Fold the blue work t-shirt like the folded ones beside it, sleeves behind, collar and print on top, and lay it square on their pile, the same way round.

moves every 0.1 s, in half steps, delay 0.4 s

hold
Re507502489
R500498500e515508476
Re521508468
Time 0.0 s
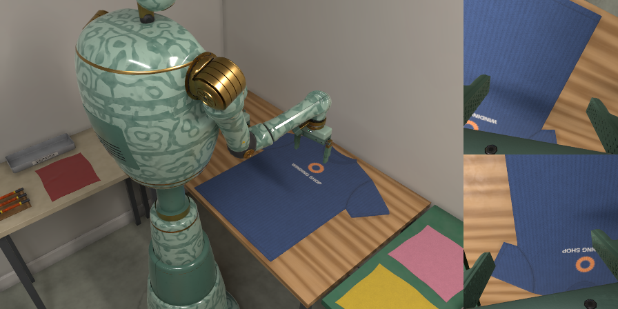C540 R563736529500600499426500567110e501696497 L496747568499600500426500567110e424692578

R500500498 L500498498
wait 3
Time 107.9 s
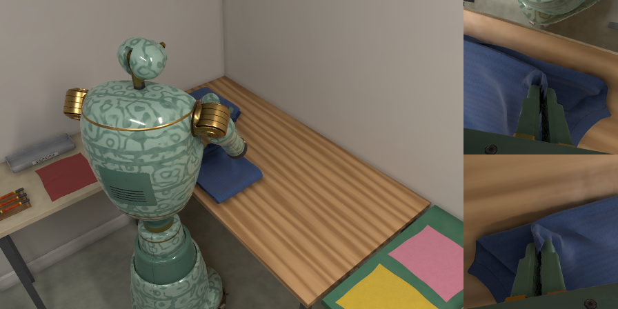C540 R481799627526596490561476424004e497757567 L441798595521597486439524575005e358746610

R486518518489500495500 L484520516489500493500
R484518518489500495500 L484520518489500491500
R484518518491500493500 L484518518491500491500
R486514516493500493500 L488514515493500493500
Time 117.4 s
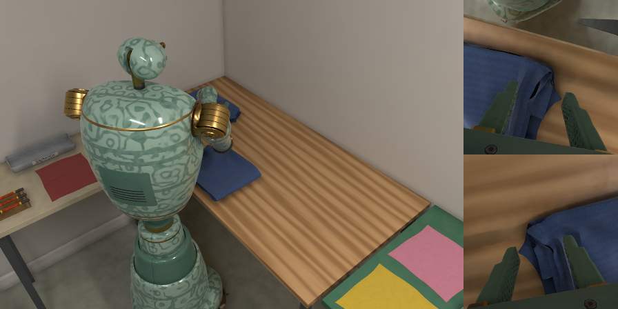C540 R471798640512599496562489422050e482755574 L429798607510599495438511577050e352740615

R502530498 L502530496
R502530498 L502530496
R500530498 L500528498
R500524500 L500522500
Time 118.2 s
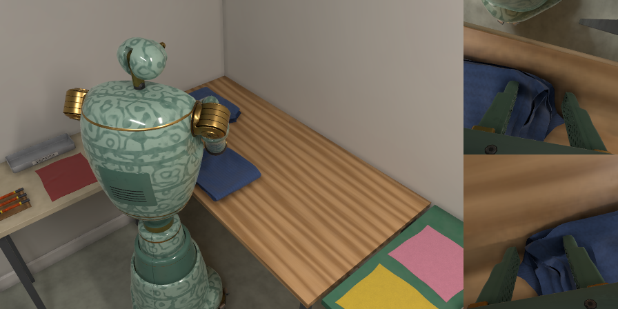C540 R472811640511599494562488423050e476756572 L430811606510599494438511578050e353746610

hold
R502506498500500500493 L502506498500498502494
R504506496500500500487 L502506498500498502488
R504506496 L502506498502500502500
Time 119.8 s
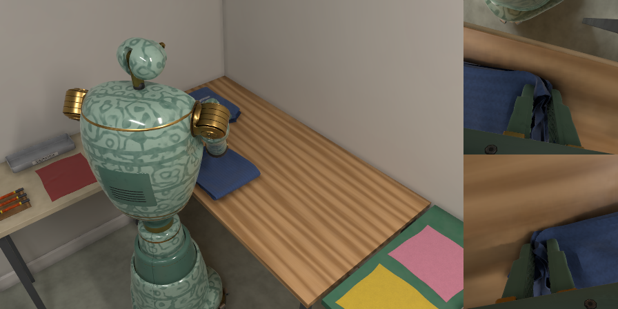C540 R473813639511599495562489423015e477757570 L432812604511599495439511578017e354747609

R507510493 L503510494
R507510493 L503510494
R507510493 L503510494
hold
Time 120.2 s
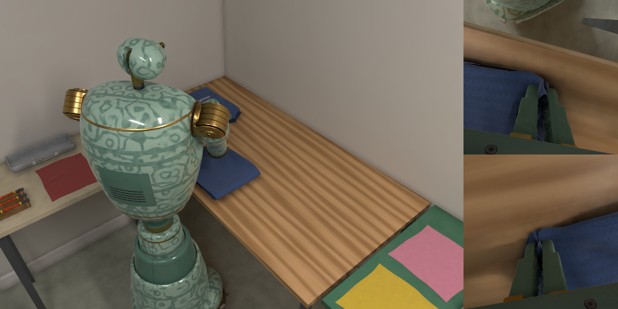C540 R473812638511599495563489423006e478758569 L432812604511599495438511578009e355747609

hold
hold
hold
hold
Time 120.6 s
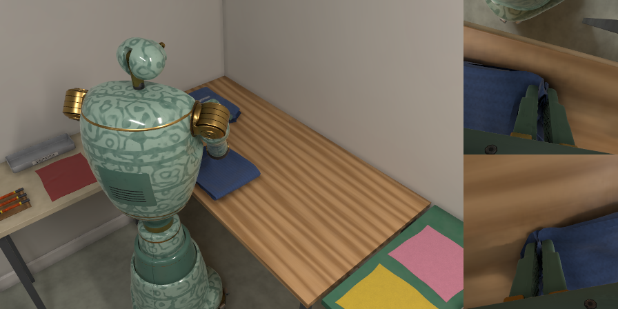C540 R474812637511599495563489423006e478759569 L433812603511599495438511578009e355747609

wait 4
R506504495 L502504496
R505496493 L502496496
R507484493498502500500 L503486494
R505474493500502502490 L503474494
R504468496 L503468494
R503468494500500502500 L503468494500500502500
R505468493502500502500 L503468494502500504500
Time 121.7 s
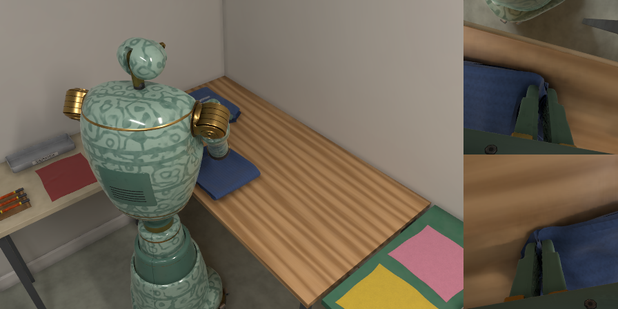C540 R475812637511599495563489423006e479759568 L433811603511599495438510578007e355747609

R505470493502500502500 L505470493502500504500
R505476493502500502500 L503476494
R504482496 L504482496502500502500
R502490496
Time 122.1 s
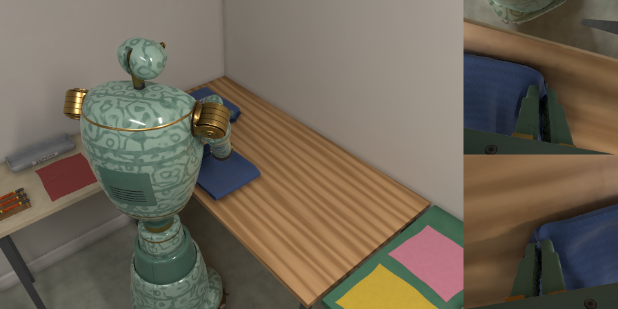C540 R476805636510599496562491422005e483759568 L434805602510599496438510578007e356745611

hold
R500500500 L500500498
hold
hold
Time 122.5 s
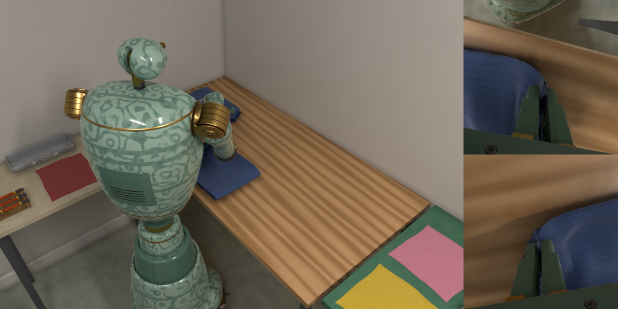C540 R476800635509600498562493422005e486760567 L434800601508600497438507578007e359742613

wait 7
R500498500 L500496500
R502486500504502504500e514500496 L500486502504502502500
R506472499511502505500 L502474502508502503500
R510456501515502506500 L506458503515502504500e520480514
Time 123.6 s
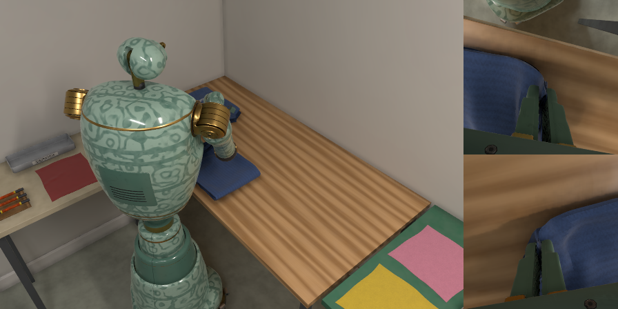C540 R477800635509600497562493422005e486759567 L434800601508600497438507578007e359742614

R512446503519504508500 L509446507521502504500
R515442506521504510500 L509442511521504504500
R515442506521504510500 L509440513521504506500
R515442508521502510500 L512442515521502506500
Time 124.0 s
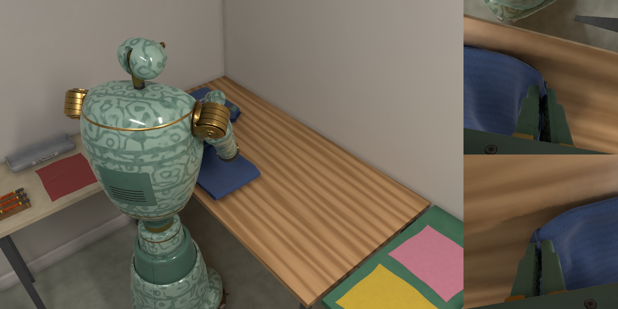C540 R477796635506600502562498421005e489760566 L435796601507600502438503579007e360740615

R515442510521502510500 L512444515523502506500
R517442512521504508500 L512442517523504504500
R518444514521506506500 L512444519520504500500
R518444516523506504500e506498501 L515444525520504498500e523456511
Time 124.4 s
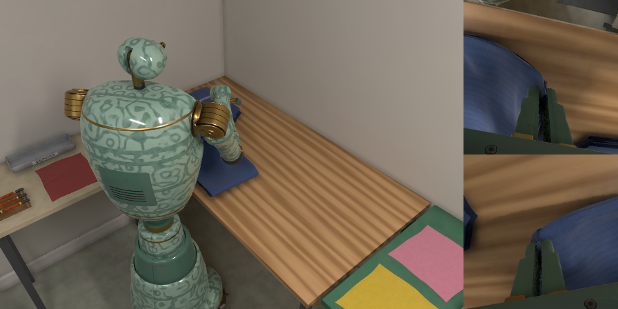C540 R480784636499598518559515421005e492761563 L437783604504598517440488580007e366732620

R518444520522504502500 L515444527522506498500e521460510
R521444522522504502500 L515444528522506498500e519458508
R523444524523506504500 L516444534522504498500e515456508
R523444526523506504500 L518446534522504498500e513458507
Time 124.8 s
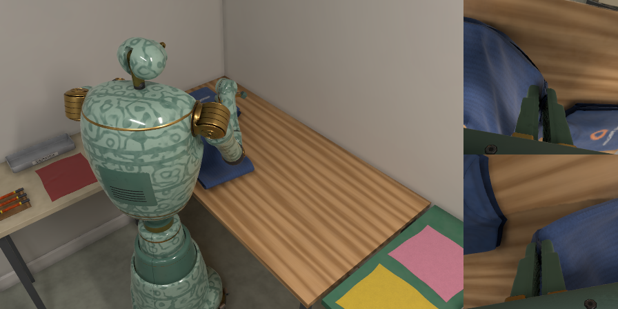C540 R484771639494594533555530422005e494761562 L440771608504594533443475578007e374721624

R523446526522506502500 L518446536522506498500e511464505
R523448526522506502500 L518446538522506498500
R523450528522506502500 L516450536522506498500
R523448528520506502500 L516450536522506498500
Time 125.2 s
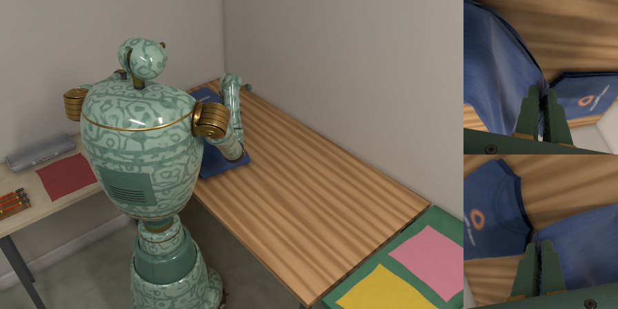C540 R489759644494588548552544427005e494760564 L443759615507588547445464575007e377712626

R523448528518506502500 L518450538520506496500
R523450528518506502500 L518450538518504496500e498490502
R523450530518506500500 L518450538516504496500
R523452530518506498500 L518450538516506496500
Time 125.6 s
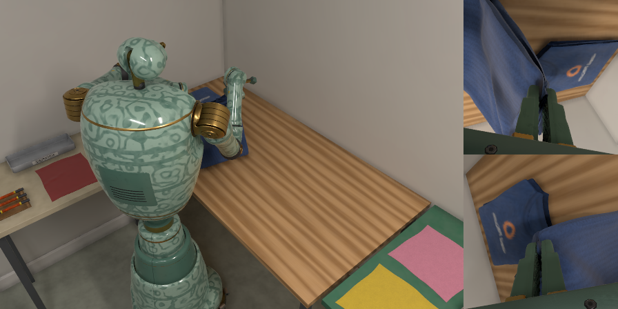C540 R494748650495579561548556432004e491758567 L447748623511579560448453571007e379705627

R524452532516506500500 L519452540516506496500
R522452532516506500500 L519454542518506496500
R524456532518506500500 L519456544518506496500
R524460534518506500500 L517458544515506494500
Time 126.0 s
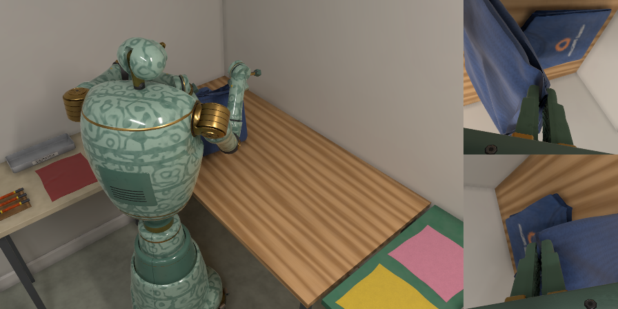C540 R499738657497571571545564438004e489755573 L451738632515571569449446567007e379701627

R524460534516508500500 L517462544515506494500
R522464534516508500500e492480519 L519466546515508494500
R524468536514508498500 L519468548514508496500
R524470538514506498500 L519470548512508497500
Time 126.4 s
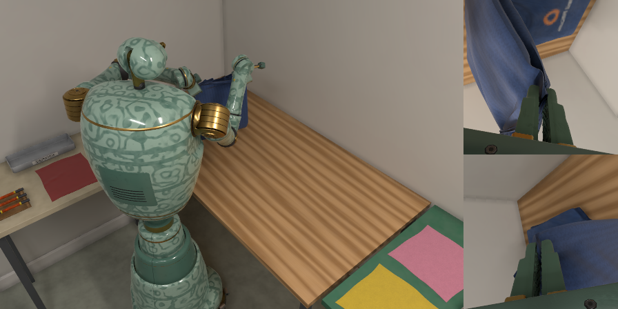C540 R504728664500562579542572444004e487750578 L456728641520562576450439562007e379700628

R523472540512508499500 L518472550511508495500
R523474542512508499500 L518474552511508495500
R523476540512508499500 L516476553511506495500
R518482532512506499500 L515482545510506497500
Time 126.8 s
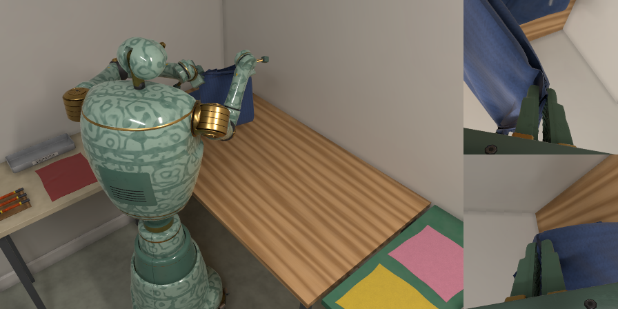C540 R509721672504553584540577450004e485746583 L460721652525554581452435558007e377700628

R513488523508504499500 L509488531508506497500
R505492511 L504494516
hold
hold
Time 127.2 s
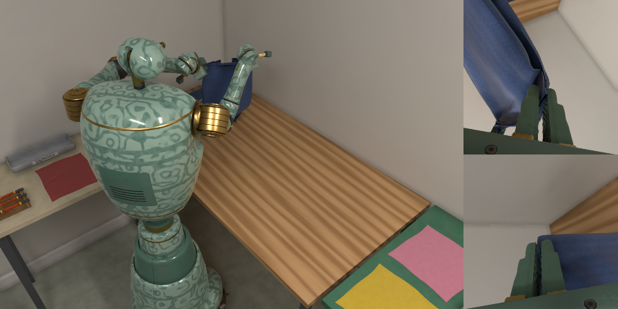C540 R514716681509546588538580454004e483740587 L463716664531546583452432556007e376698629

R500500498502500500500
hold
R500498498
hold
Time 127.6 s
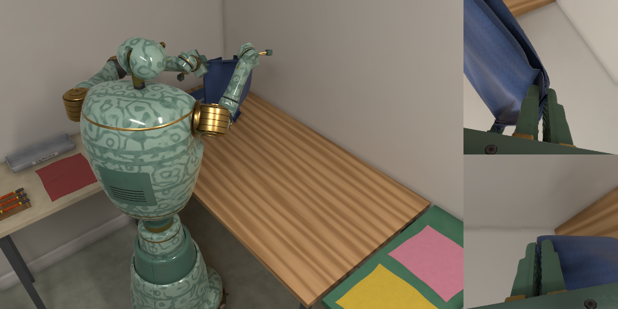C540 R515715684510544589537581455004e482738589 L464715667533544583453431555007e375698629

hold
hold
R500496498 L500498498
hold
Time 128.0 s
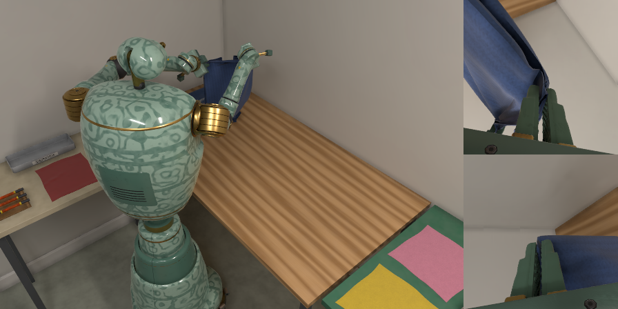C540 R515715684510544589537582456004e482739589 L464715667533544583453431555007e375698629

R500498498
hold
hold
hold
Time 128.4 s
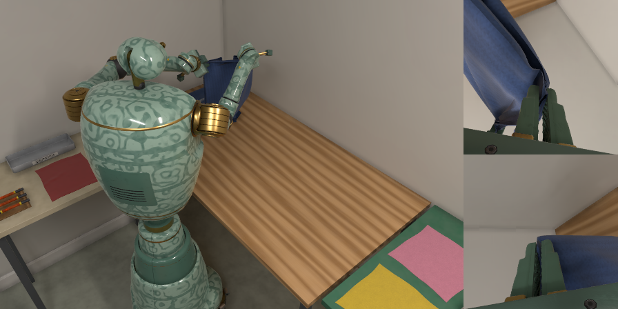C540 R515715684510544589537582456004e482739589 L464715667533544583453431555007e375698629

hold
R500498498
hold
hold
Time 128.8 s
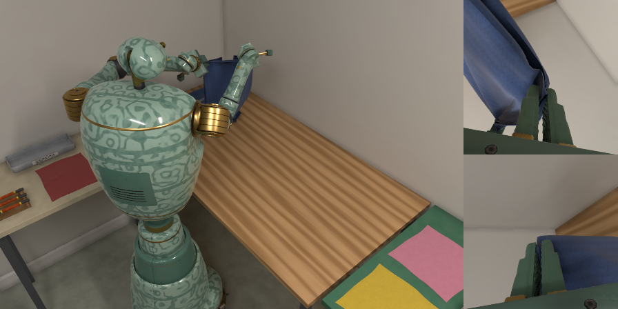C540 R515715684510544589537581456004e482739589 L464715667533544583453431555007e375698629

hold
hold
hold
hold
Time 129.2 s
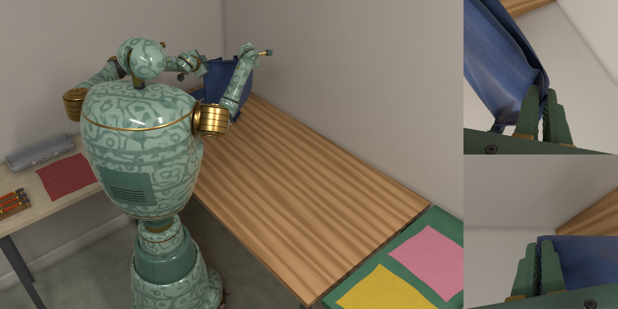C540 R515715684510544589537581456004e482739589 L464715667533544583453431555007e375698629

hold
hold
hold
hold
hold
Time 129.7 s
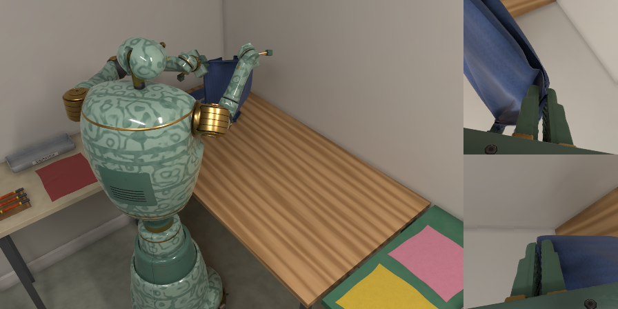C540 R515715684510544589537581456004e482739589 L464715667533544583453431555007e375698629

hold
B499500499
B495498493
B488495481
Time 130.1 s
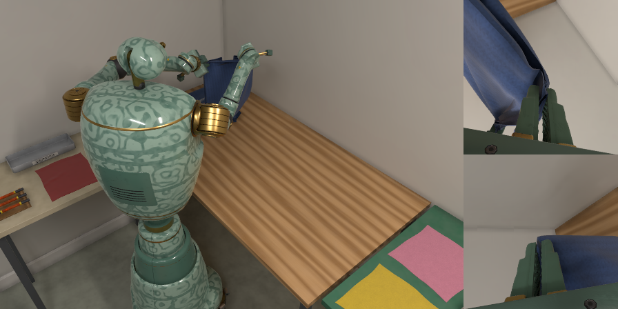C540 R516715684510544589537581456004e482739589 L464715667533544583453431555007e375698629

B479493468
B470490457
B463488447
B457486438
B452485431
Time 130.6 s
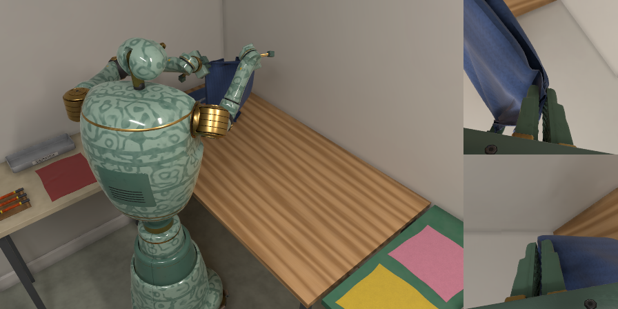C540 R520715679513544589536581454004e484739584 L468716664535545582454431557007e378698627

B449485426
B447484423
B447484424
B448484425
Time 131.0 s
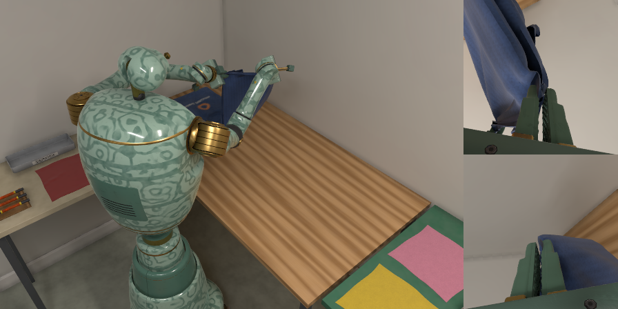C540 R543715645526544586529581450004e493739557 L490715637547544576464431563007e395698616

B451485430
R498498500500502500500 B456486437
B462488444
B470490456
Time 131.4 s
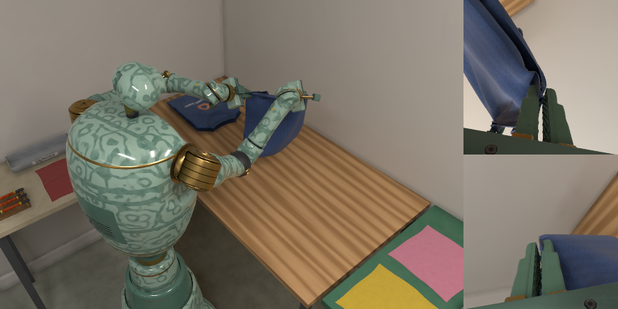C540 R567715590544544578517582445004e498739516 L513715594563544564478431569007e416698595

B477492467
B486495479
hold
hold
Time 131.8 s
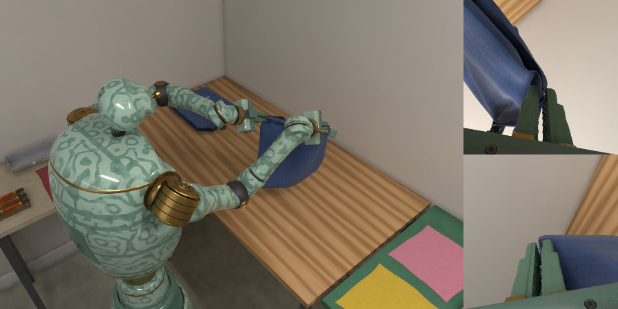C540 R577715539559543568506582443004e495739480 L525715554574544551492431572007e430698574

B500500500
hold
hold
hold
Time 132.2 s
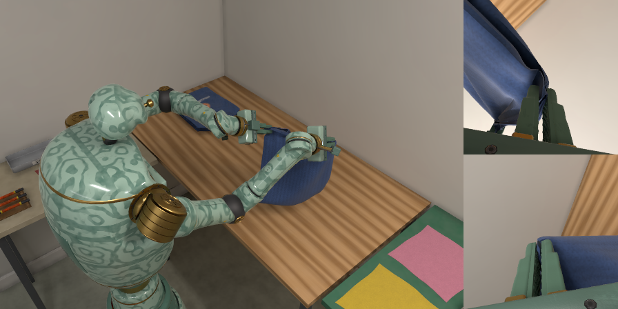C540 R578715521564543564502582443004e493739468 L527715539577544545497431572007e434698566

hold
hold
hold
hold
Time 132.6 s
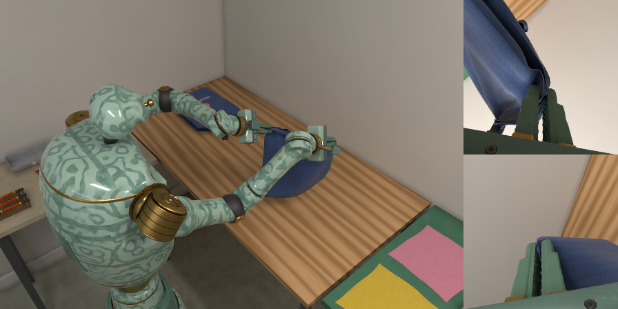C540 R578715521564544564502582442004e493739468 L527715540578544545497431572007e433698566

hold
hold
hold
hold
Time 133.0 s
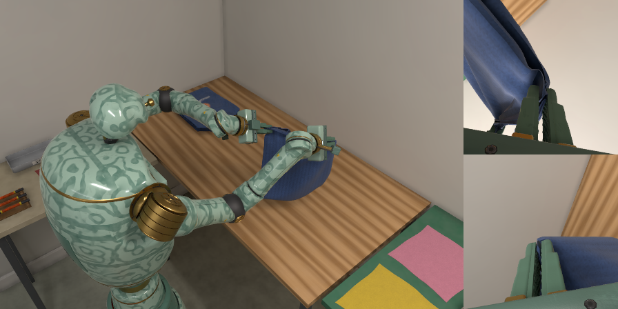C540 R578715522564544564502582442004e493739468 L527715540578544545497431572007e434698566

hold
hold
hold
hold
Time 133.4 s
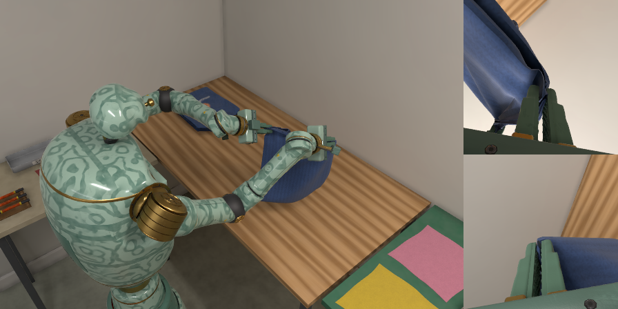C540 R578715522564544564502582442004e493739468 L527715540578544545497431572007e433698566

hold
hold
hold
hold
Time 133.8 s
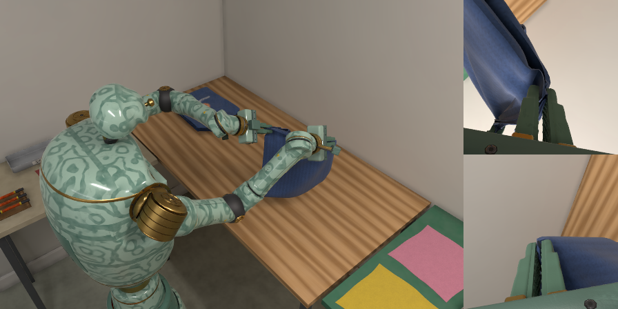C540 R578715522564544564502582442004e493739468 L527715540578544545497431572007e433698566

hold
hold
hold
hold
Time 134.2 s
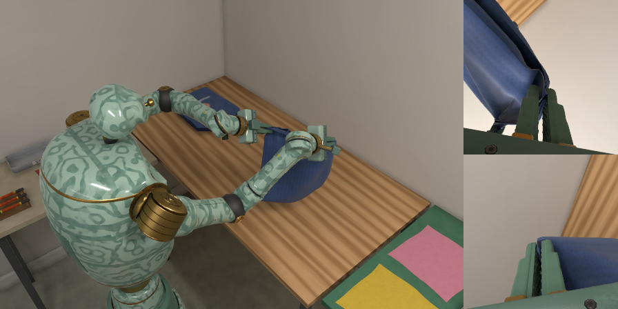C540 R578715522564544564502582442004e493739468 L527715540578544545497431572007e433698566

hold
hold
hold
hold
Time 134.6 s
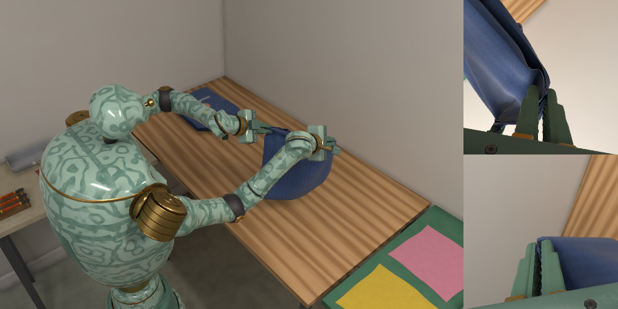C540 R578715522564544564502582442004e493739468 L527715540578544545497431572007e433698566

hold
hold
hold
hold
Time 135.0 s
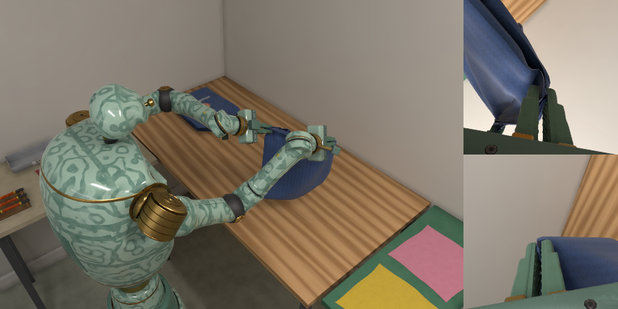C540 R578715522564544564502582442004e493739468 L527715540578544545497431572007e433698566

R496498504502502502500 L499498510502502502500
R493500511502506504500 L501498524504504504500
R490500517503508506500 L500500540509506505500
R486502522505512506500 L500502550511508507500
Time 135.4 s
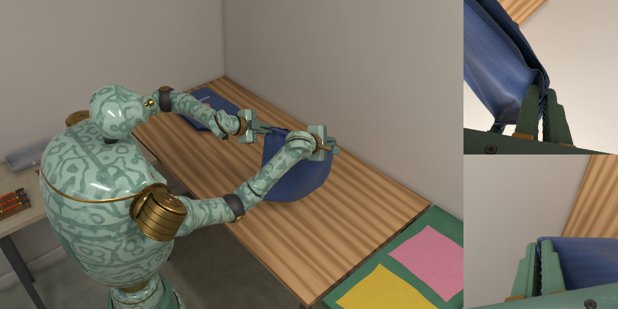C540 R578715522564544564502582442004e493739468 L527715540578544545497431572007e433698566

R485502526505512508500 L500502554511510507500
R485504526505512508500e487498511 L500502554511510507500
R485504526505512508500e496502500 L500504554511510507500
R485506526505512508500e500504498 L500506552509510507500
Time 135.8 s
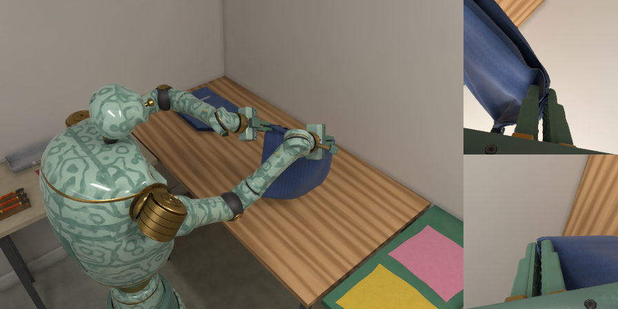C540 R577715524565544562498582443004e491738470 L528715545577545545501429570007e431697568

R485506528505512508500e500502498 L500504554511508507500
R483508528507512507500e500502498 L498506555511508507500
R481508528507510507500e500500498 L498506553511508509500
R481510528507510507500e502500500 L498508553511508509500
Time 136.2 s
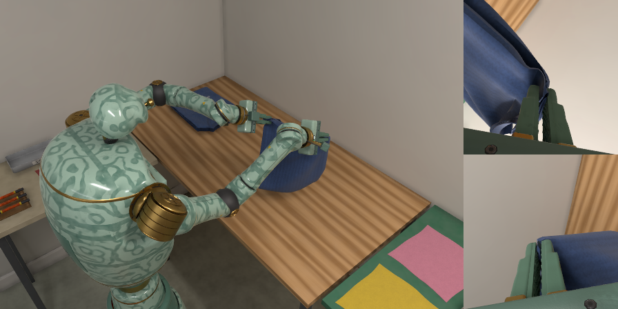C540 R574716530568546558489584447004e488738473 L528716557578546543510424564007e425696574

R481510530507510507500e502500500 L498510551511508507500
R479512530507508507500e504500500 L498514553511508507500
R477516533507508507500e500498500 L498516553513506509500
R477518533507508507500e493498507 L498518551513506509500
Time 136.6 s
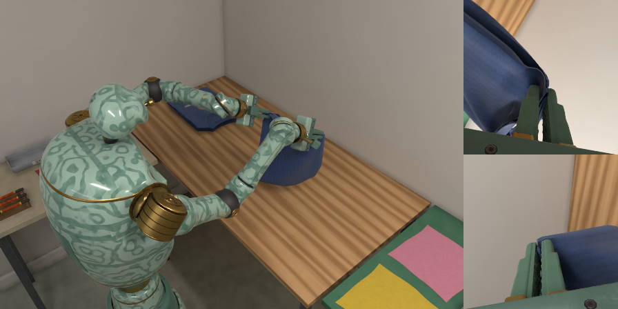C540 R570718536570547554479585452004e488738472 L528718569578547541519420557007e420695578

R477520533507510507500e493498509 L498518551511506509500
R477520533507510507500e497498506 L496520551511506507500
R481516526505506506500e500496502 L497516543509506505500
R484512518503504506500e500496502 L497512527507504505500
